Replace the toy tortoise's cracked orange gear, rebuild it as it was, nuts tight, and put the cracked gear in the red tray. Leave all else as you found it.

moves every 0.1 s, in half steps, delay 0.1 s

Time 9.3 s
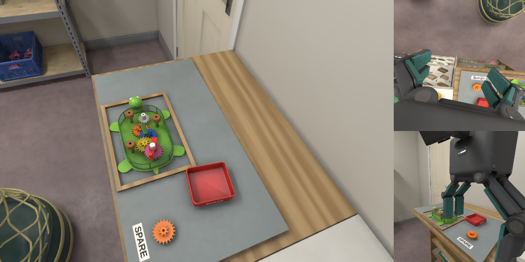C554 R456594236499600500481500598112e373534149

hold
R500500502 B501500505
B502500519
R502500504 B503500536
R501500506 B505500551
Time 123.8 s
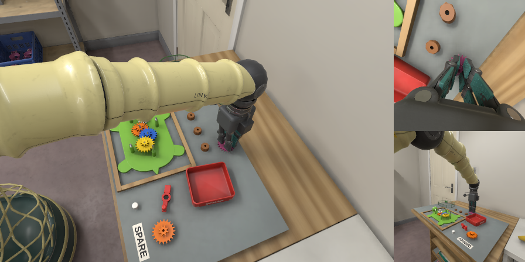C554 R530634345500600500581501559010e439537277

R500500500500500500513
hold
R500494500e501500490
R498478500
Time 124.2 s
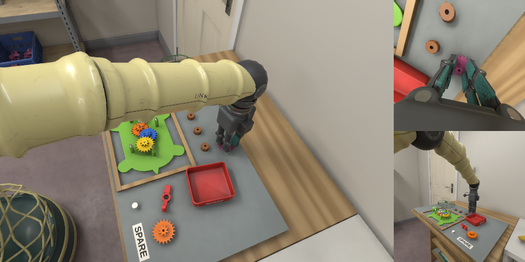C554 R530635344500600499581501559023e439537277

R496460500500504500500
R486440501500520498500
R468428499500538498500
R434434494500552500500
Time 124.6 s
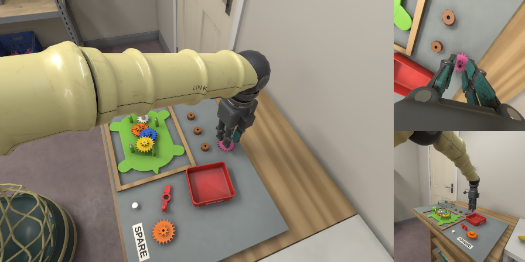C554 R529627344500600500584500554023e436533276

R403450489500562502500e431408481
R385472487500564502500e423408483
R381490488500564502500e418414494
R379498488500564502500
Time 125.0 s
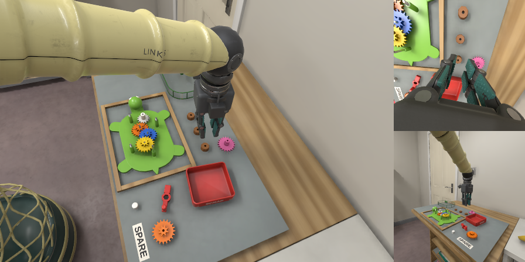C554 R510616342501600500599499513023e422513273

R379500486500564502500
R379500486500562502500e406432517
R385502485500560502500e407440523
R413516490500550502500e417458550
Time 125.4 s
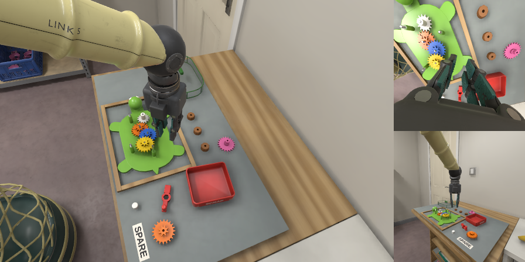C554 R484616339501600500594499465023e402497276

R442526496500538502500e433480570
R472520501500520502500e463494549
R492506499
hold
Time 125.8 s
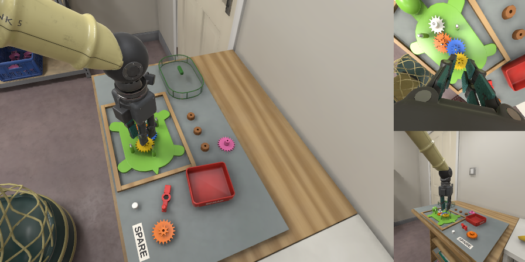C554 R470620338500600500580500440023e387491286

hold
hold
hold
hold
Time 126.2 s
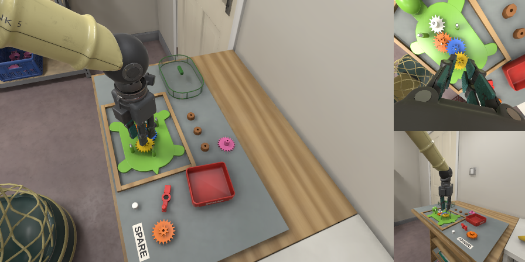C554 R470620338500600500580500440023e387491286

R498518502e498506522
R498534504e496512544
R500536504e493514548
R500530500e494512542
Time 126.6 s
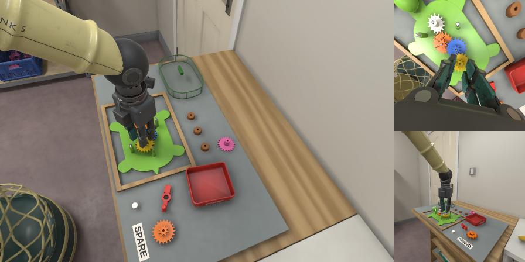C554 R470623338500600500580500440023e387492291

R500520498
R500512500
hold
hold
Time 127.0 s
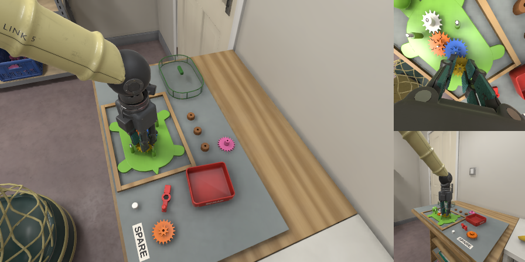C554 R470628338500600500580500440023e387494297

R498498502500500500490
hold
hold
R498500502
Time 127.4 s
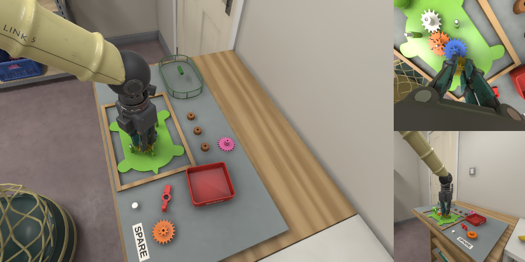C554 R470628338500600500580500440017e387494297

hold
R498500502500500500496
hold
hold
R498486502
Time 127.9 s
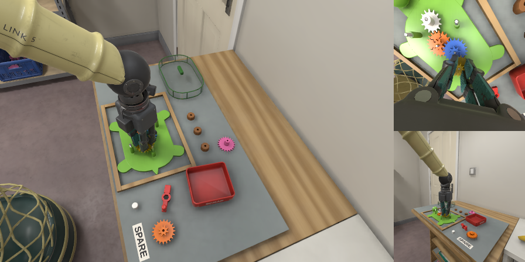C554 R470628338500600500580500440017e386494297

R498470502
R498458502
R498458502
R500474500
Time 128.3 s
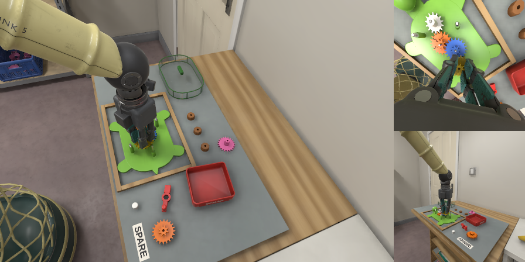C554 R470623338500600500580500440017e384492296

hold
hold
R500500498
hold
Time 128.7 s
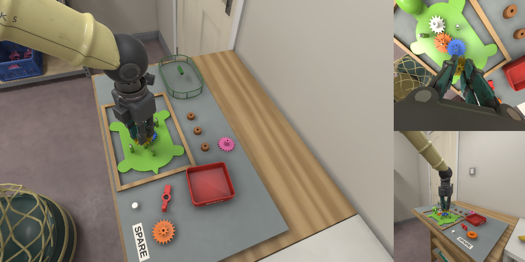C554 R470620338500600500580500440017e382491295

R498496502
R504490504
R529480515
R560476526e535522509
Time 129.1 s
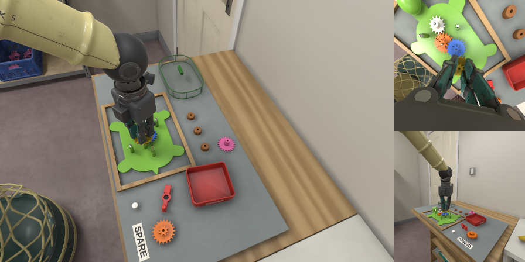C554 R471619338500600500580500440017e382491295

R587486537e559538518
R600498542e570552525
R604500546e574560527
R602500548e574566529
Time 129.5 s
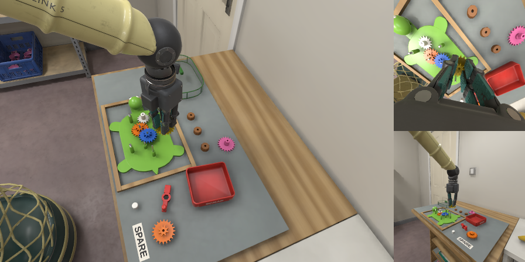C554 R485615344499600500580500440017e393499299

R602504546e574572529
R602510546e576580527
R598528544e576588527
R587550537e570592527
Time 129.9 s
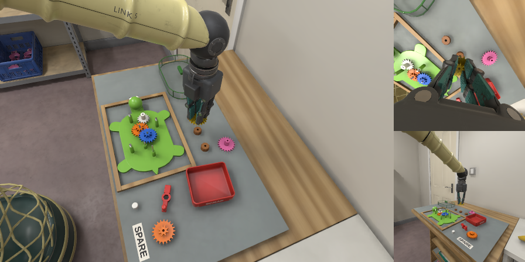C554 R507616354499600500580500440017e410515305

R558570526e552576521
R529576513e533552515
R508558505e517528510
R500536502e508512505
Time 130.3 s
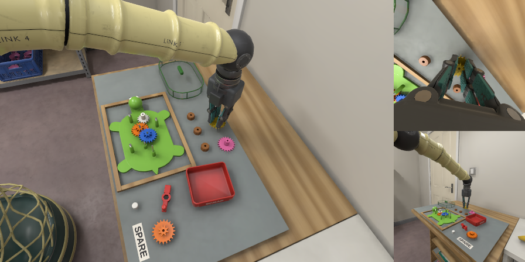C554 R523630361499600500580500440017e422532310

R498516502
hold
R498502500
hold
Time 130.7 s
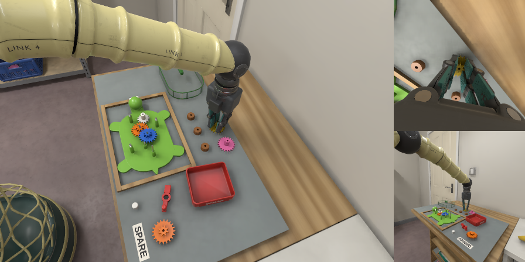C554 R524635361500600500580500440017e423533311

hold
R500500500
R500500500500502500510
R500498500500502500507
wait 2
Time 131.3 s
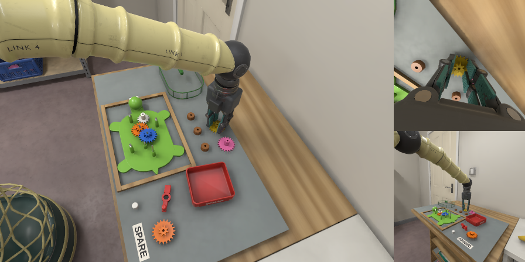C554 R524634361500600500580500439025e423533311

hold
R498488500
R498474500500494500500
R492456499500472500500
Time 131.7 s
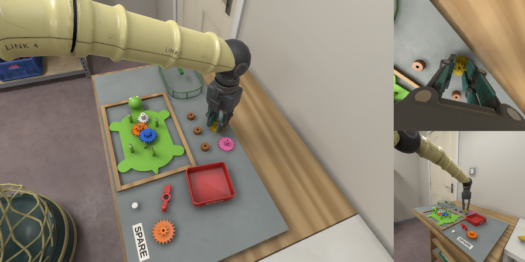C554 R523633361500600500580500440024e422533311

R480444496500448500500
R455444488498428500500
R430454479498416500500e468424441
R414472478500412500500e469424429
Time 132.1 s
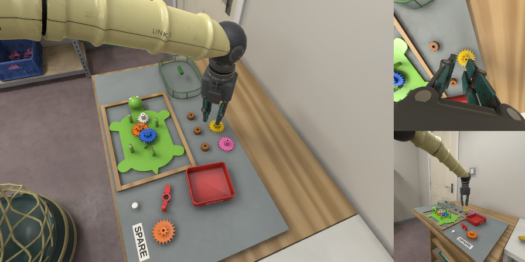C554 R516622359500600500598500479024e419524305

R408486475500410502500e469432427
R408498475498410502500e473444427
R408498477500410502500e479452424
R406500475500410502500e484460420
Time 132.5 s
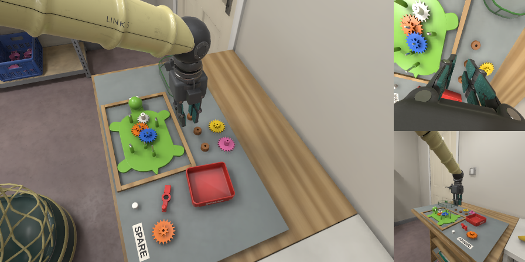C554 R499619355501600500593499538024e412509290

R406500475500410502500e488466416
R408504475498412502500e492476419
R416508478498418500500e497484425
R443526484500436502500e511500451
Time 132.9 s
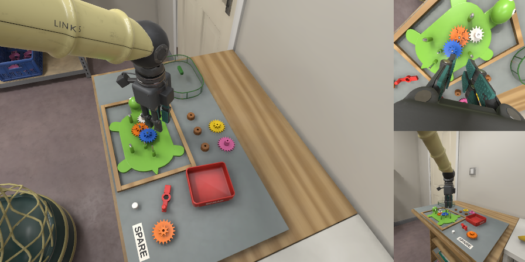C554 R477620348501600500541500591024e408501272

R473538491500460502500e520514478
R490530499500482502500
R498510500500494502500
hold
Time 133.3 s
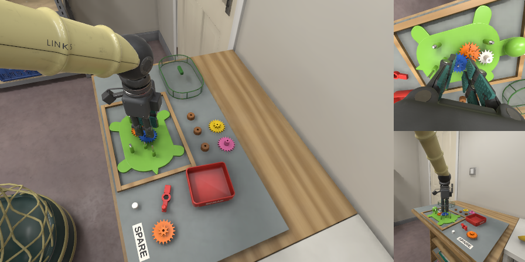C554 R471626347500600500515500599024e410502265

hold
hold
hold
R500504500500506500500
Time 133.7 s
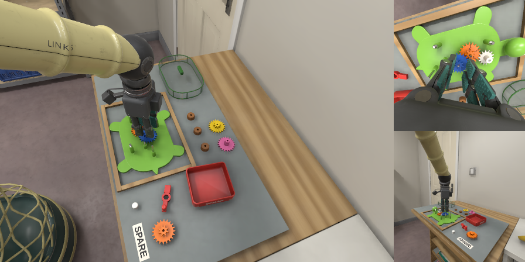C554 R471626347500600500515500599024e411502265

R502512498500512500500
R502516498500512500500
R500516500500508500500
R498514500
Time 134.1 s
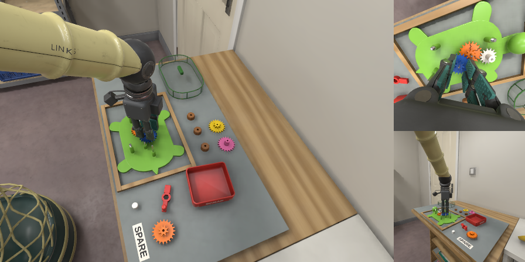C554 R471628346500600500522500597024e411502267

R500510500
R500504500
hold
R498500500500500498489
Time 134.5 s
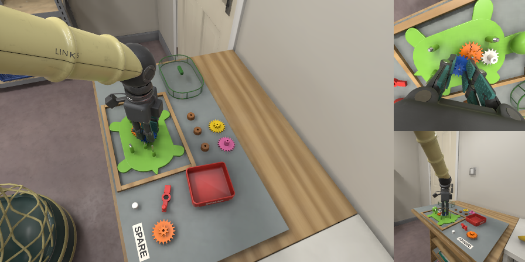C554 R471630346500600500523500597024e412503268

hold
R500500500500500500500
hold
hold
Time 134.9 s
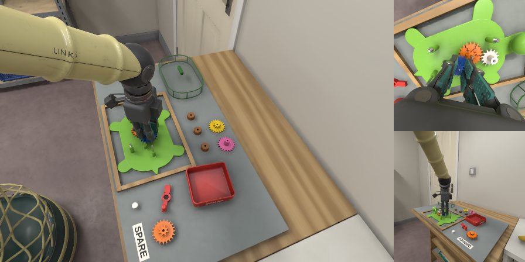C554 R471630346500600500523500597017e411503268

hold
R500486502
R500472502
R498464500
R498468500
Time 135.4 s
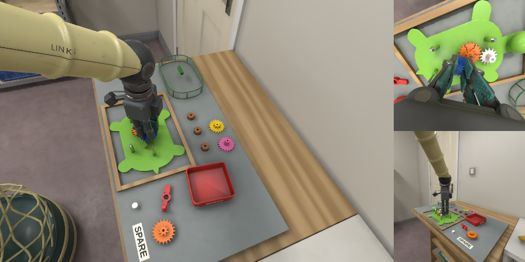C554 R472628347500600500523500597017e410502267

R500480500
hold
hold
hold
